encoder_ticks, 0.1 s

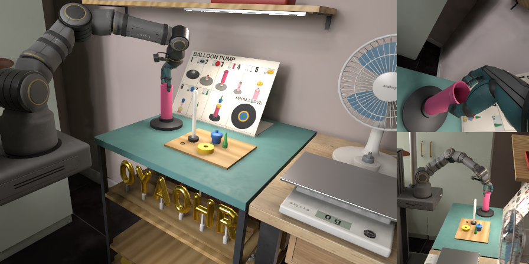R joints 159 -49 115 79 81 88 -105, 550 -59 1036, 0 0 -100, 55 83 0, 40, tips 13 13 104, 18 66 105, 3 65 105. Torso joints 579. Base. Camera -267 -778 1300, 76 53 -38, 58 -81 5
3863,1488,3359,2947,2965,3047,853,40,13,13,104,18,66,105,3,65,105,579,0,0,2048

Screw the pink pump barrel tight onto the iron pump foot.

3782,1518,3310,3041,2981,2945,951,24,15,33,101,17,52,103,3,57,103,579,0,0,2048
